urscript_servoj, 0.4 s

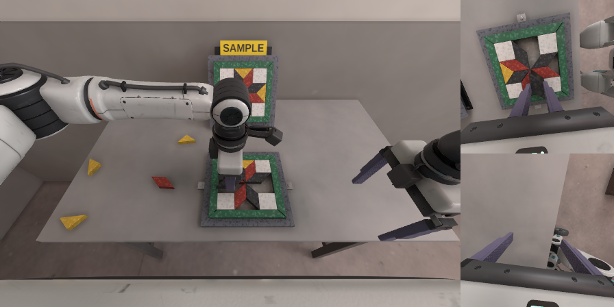R joints 112 87 -116 135 -92 86 -42, 300 -341 86, 0 0 -100, -100 0 0, 128. L joints 86 14 -93 102 85 -87 -3, 383 -1 61, 0 0 -100, -100 2 0, 32. Torso joints 335. Base. Head 0 53. Camera 144 0 496, 61 0 -79, 0 -100 0
servoj([1.9615, 1.5160, -2.0305, 2.3592, -1.6043, 1.5085, -0.7273]) # right
rq_move(0) # right
servoj([1.5044, 0.2474, -1.6261, 1.7873, 1.4913, -1.5170, -0.0478]) # left
rq_move(191) # left
set_torso([0.335])
set_base([0.000, 0.000, 0.0000])
set_head([-0.0010, 0.9182])

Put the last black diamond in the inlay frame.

servoj([1.9618, 1.5173, -2.0300, 2.3590, -1.6035, 1.5090, -0.7286]) # right
servoj([1.4951, 0.2130, -1.6294, 1.7750, 1.4815, -1.5157, -0.0082]) # left
rq_move(255) # left
set_head([-0.0024, 0.9164])
